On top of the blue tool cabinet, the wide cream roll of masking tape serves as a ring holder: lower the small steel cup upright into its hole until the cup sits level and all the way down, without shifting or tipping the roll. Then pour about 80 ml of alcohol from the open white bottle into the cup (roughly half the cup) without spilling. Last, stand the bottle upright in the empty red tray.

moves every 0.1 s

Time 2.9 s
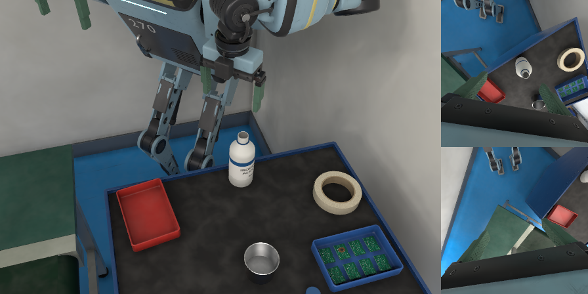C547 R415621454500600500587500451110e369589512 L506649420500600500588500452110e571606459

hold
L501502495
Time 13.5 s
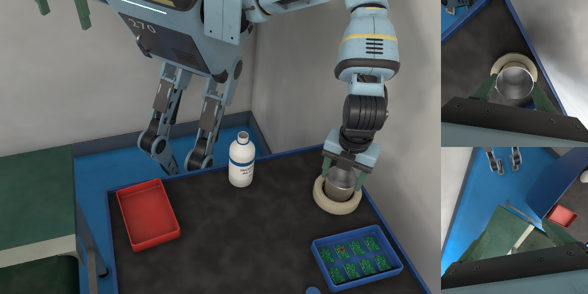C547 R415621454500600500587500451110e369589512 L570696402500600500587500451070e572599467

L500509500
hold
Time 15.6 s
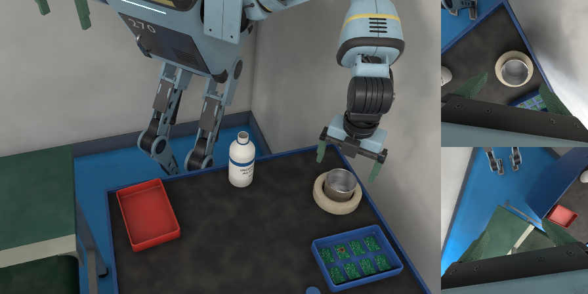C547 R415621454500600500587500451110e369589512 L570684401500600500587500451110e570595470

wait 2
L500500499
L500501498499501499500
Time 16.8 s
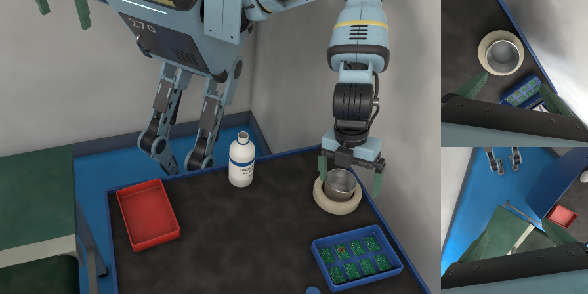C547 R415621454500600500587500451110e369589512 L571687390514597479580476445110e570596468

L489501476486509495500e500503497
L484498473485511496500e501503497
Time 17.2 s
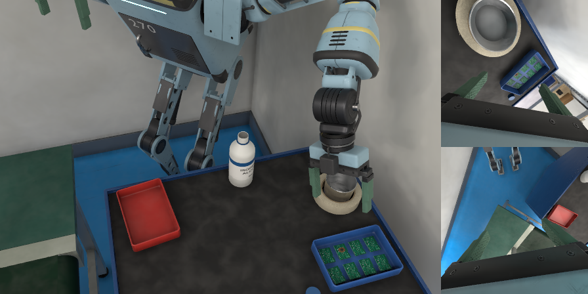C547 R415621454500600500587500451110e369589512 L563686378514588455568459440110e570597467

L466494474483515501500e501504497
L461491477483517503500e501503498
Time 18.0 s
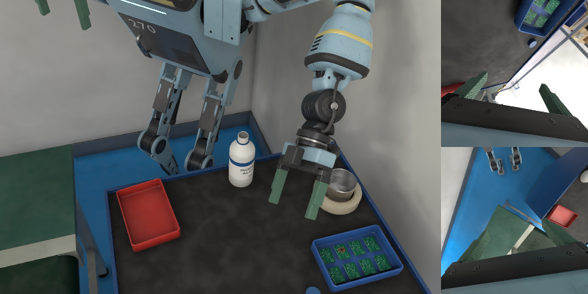C547 R415621454500600500587500451110e369589512 L534676369466562429548447430110e570596467

L482491517500516511500e498492505
L484495523503516510500e497493504
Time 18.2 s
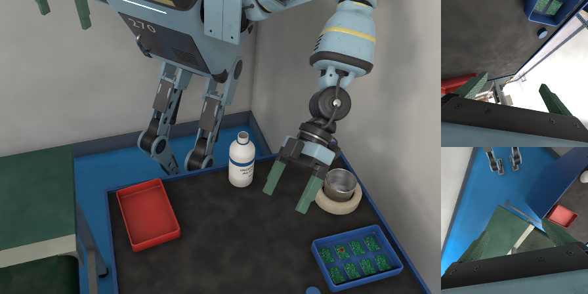C547 R415621454500600500587500451110e369589512 L530675373453559435543451424110e569595468

L486497528506517509500e497493505
L489499532508516508500e497494504
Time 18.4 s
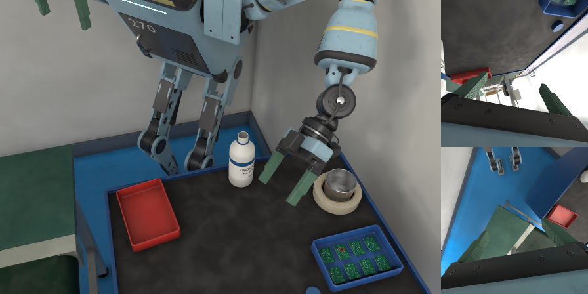C547 R415621454500600500587500451110e369589512 L527674380442559444536457417110e569593469

L492500534510515508500e497494504
L494500535511514507500e497494504
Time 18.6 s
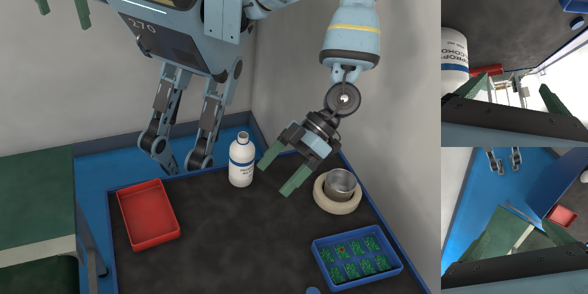C547 R415621454500600500587500451110e369589512 L526674387433559455530465411110e568592470

L497501535512513505500e497495503
L500501535512512504500e497495503
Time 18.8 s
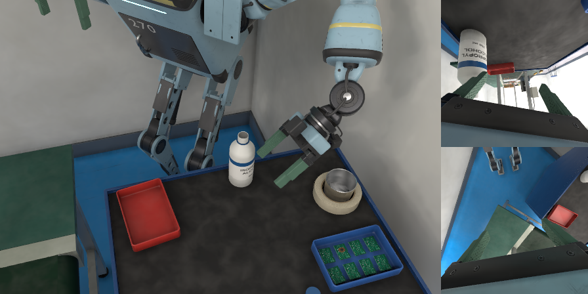C547 R415621454500600500587500451110e369589512 L525674395427560467522475406110e568591471

L502500533512510503500e497495503
L503500531512509502500e498496503
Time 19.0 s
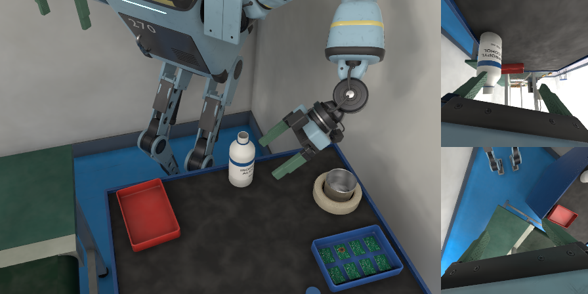C547 R415621454500600500587500451110e369589512 L526674402424561477516483403110e567590472

L503500528511508501500e498497502
L504500523509507501500e498497501
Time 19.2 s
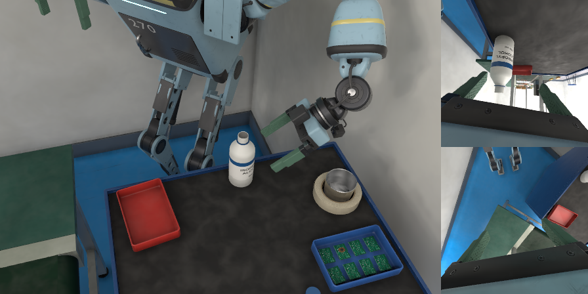C547 R415621454500600500587500451110e369589512 L526674408422562486510491401110e567589473

L504499520508505501500e498498501
L503499516507504501500e499499501
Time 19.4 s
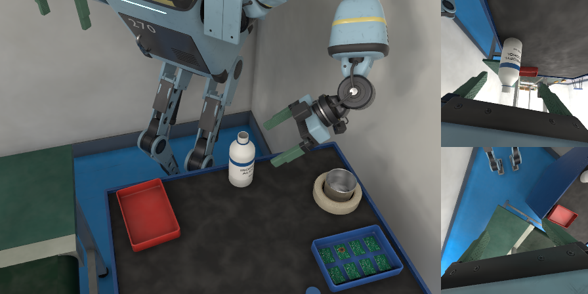C547 R415621454500600500587500451110e369589512 L527674412422562493507497400110e566588473

L502500511505503500500
L502500505
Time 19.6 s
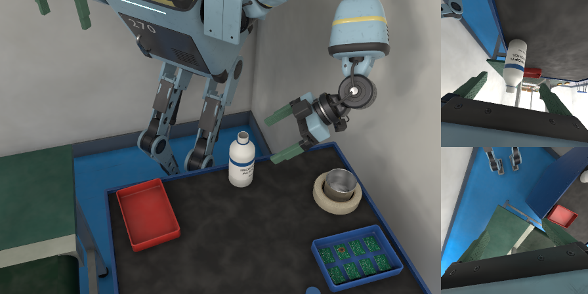C547 R415621454500600500587500451110e369589512 L527674414421562496505500400110e566588473

L501500502501501500500
hold
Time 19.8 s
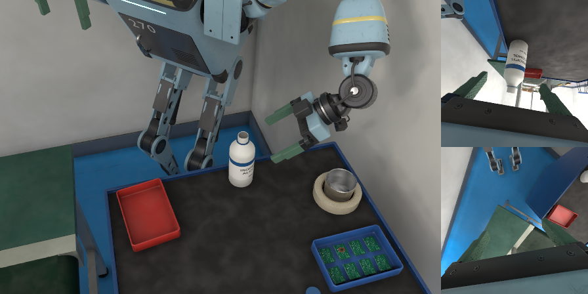C547 R415621454500600500587500451110e369589512 L528674414421562497504500400110e566588473

hold
L493506500
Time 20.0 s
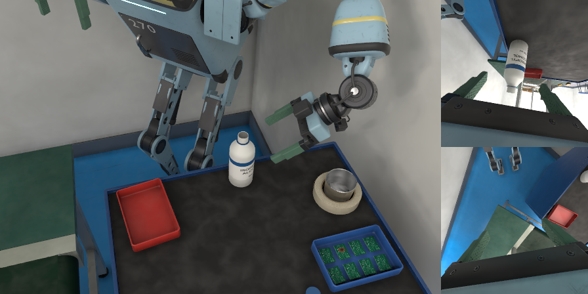C547 R415621454500600500587500451110e369589512 L527674414421562497504500400110e566588473

L485513500
L478519501
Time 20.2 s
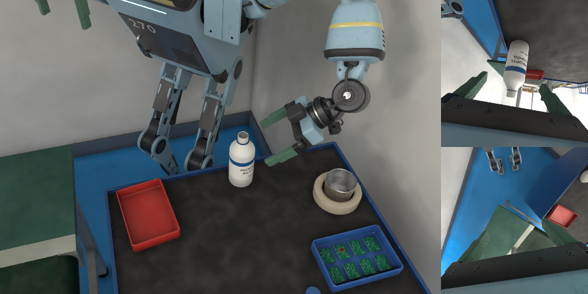C547 R415621454500600500587500451110e369589512 L523678414421562497504500400110e566589472

L474521501
L472522500
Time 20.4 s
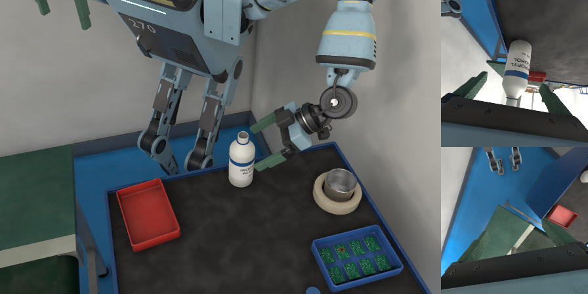C547 R415621454500600500587500451110e369589512 L518682414421562497504500400110e567591469

L473522499499499500494
L478518499
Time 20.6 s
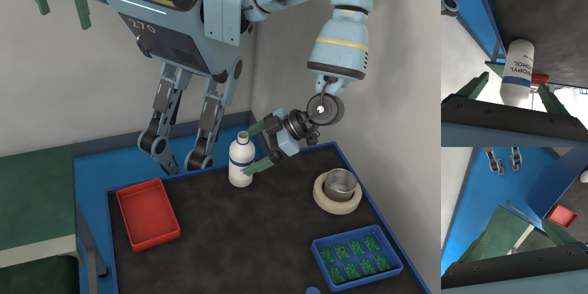C547 R415621454500600500587500451110e369589512 L512687414421562496505500400104e567594466

L484512499500500500460
L491507499500500500460
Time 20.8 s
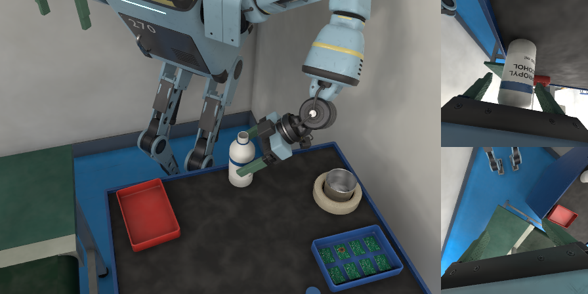C547 R415621454500600500587500451110e369589512 L509689414421562496504500400082e568596464

L496503500500500500460
L499501500500500500471
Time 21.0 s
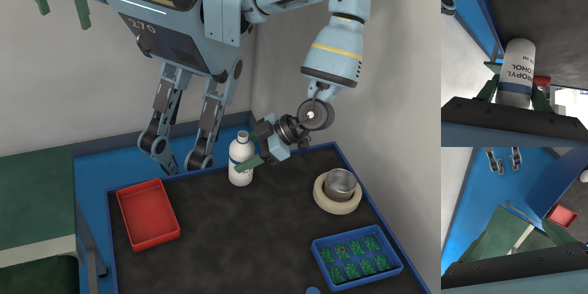C547 R415621454500600500587500451110e369589512 L508689414421562496505500400060e568597464

hold
hold
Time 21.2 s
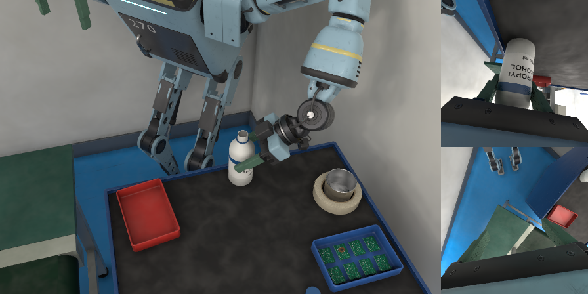C547 R415621454500600500587500451110e369589512 L508689414421562496505500400059e568597463

hold
hold
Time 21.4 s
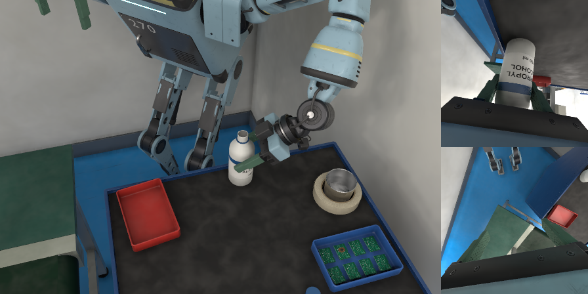C547 R415621454500600500587500451110e369589512 L508689414421562496505500400059e568597463

L501490500
L503479501500499500500
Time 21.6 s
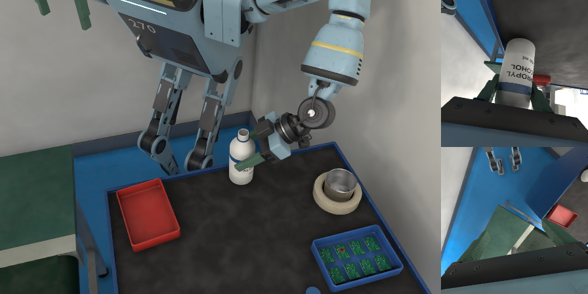C547 R415621454500600500587500451110e369589512 L509687414421562496505500400059e567596464

L514472506501494498500
L527473511503489495500
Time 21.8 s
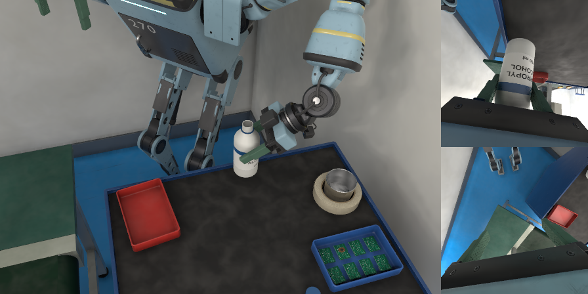C547 R415621454500600500587500451110e369589512 L513681415423564492511501401059e566591469

L535483513504486493500e494475533
L538495512506485493500e502487531
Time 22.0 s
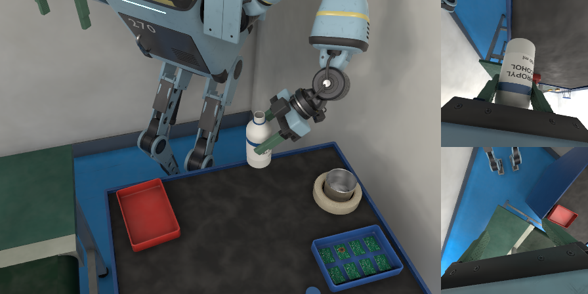C547 R415621455500600500587500451110e369589512 L520678418428568486522503402059e564585476

L538501508507484493500e505494526
L537501503507484493500e503495521
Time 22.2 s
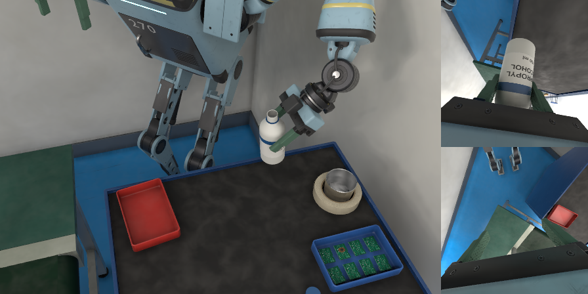C547 R415621454500600500587500451110e369589512 L529679420433572482534507406059e565583482

L535501499507484493500e501495514
L533501496508484493500e497495506
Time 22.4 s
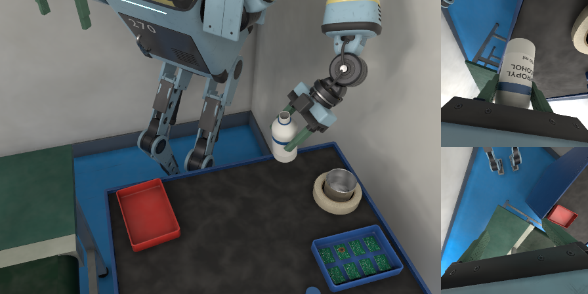C547 R415621455500600500587500451110e369589512 L536679419439576478545510411059e566582485

L531501494508484493500e495495502
L529502494509484494500e494495498
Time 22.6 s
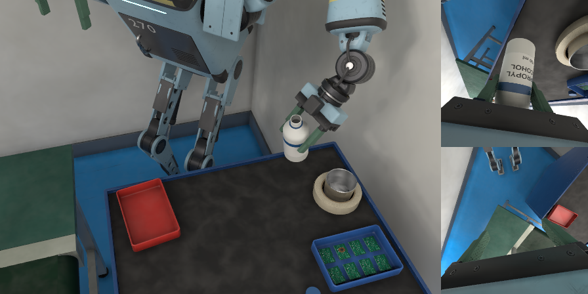C547 R415621454500600500587500451110e369589512 L542679418446581476556513418059e565581486

L528502495509484495500e495497497
L528502496509484495500e493497494
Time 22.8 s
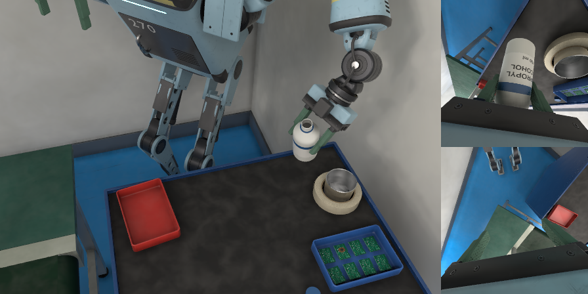C547 R415621454500600500587500451110e369589512 L548680417452584476566517427059e564580485

L527503497509484495500
L526503499510484496500
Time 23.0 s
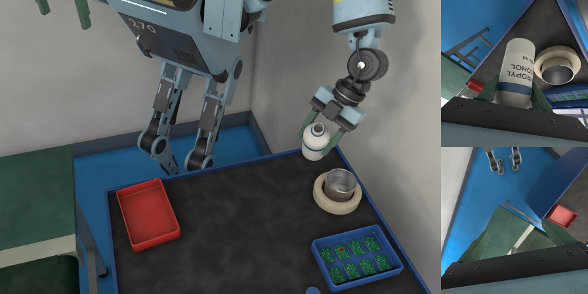C547 R415621454500600500587500451110e369589512 L554681417457587477574520436059e561579483

L525503500510484497500
L525503501510484498500
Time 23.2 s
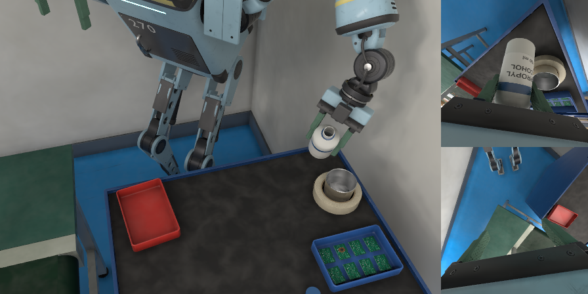C547 R415621454500600500587500451110e369589512 L558681417461589478580522445059e558578480

L523503501510485498500
L521503502509486499500
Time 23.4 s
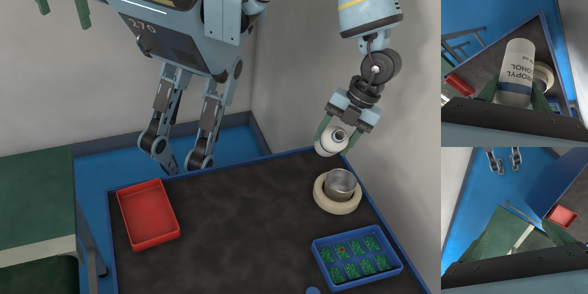C547 R415621454500600500587500451110e369589512 L565682417465592482587525459059e556578476

L516502502507489499500
L510502501505493500500
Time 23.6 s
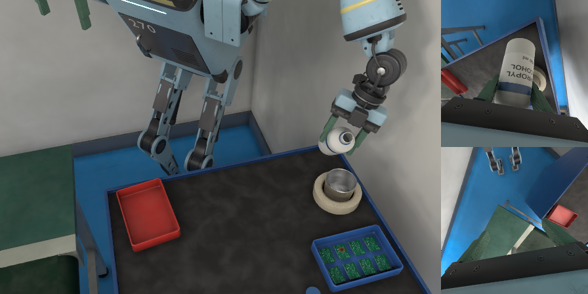C547 R415621454500600500587500451110e369589512 L568683417466593483590527467059e555579474

L505501500503497500500
hold
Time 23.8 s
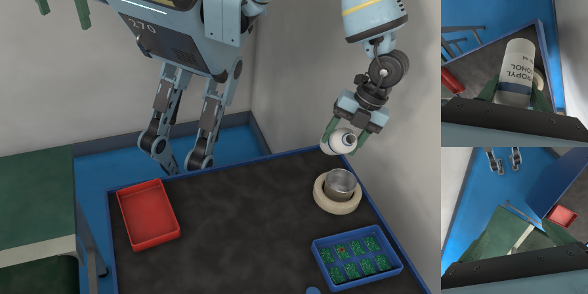C547 R415621454500600500587500451110e369589512 L569683417466593484591528469059e555579472

L500499501
hold
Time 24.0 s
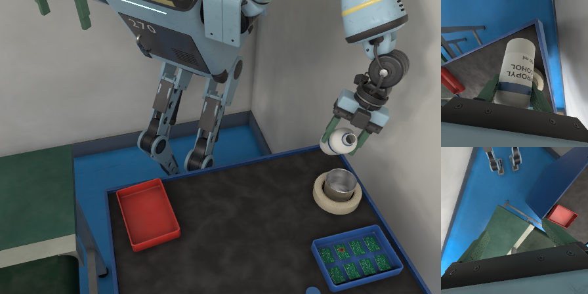C547 R415621454500600500587500451110e369589512 L569683418467593484591527469059e555579472

hold
hold
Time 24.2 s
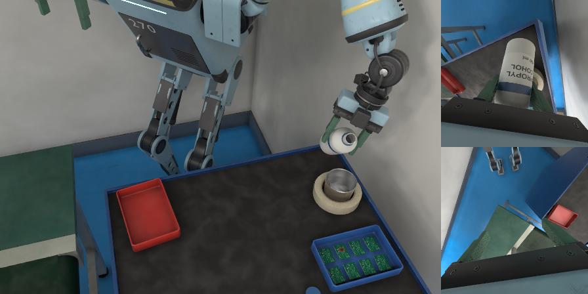C547 R415621454500600500587500451110e369589512 L569683418467593484591527468059e555579473

L500501502504500500500e499501496
L500502504508499499500e497503492
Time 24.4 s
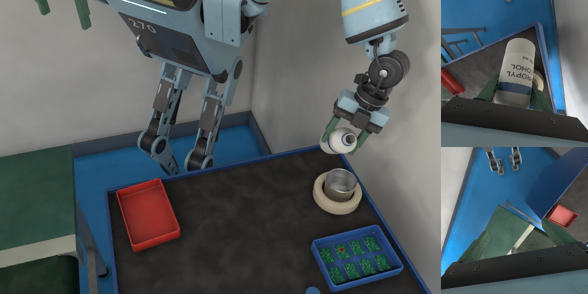C547 R415621454500600500587500451110e369589512 L569683418467594488591529470059e555579472

L500504506512499499500e497505487
L500505508516500500500e499509483
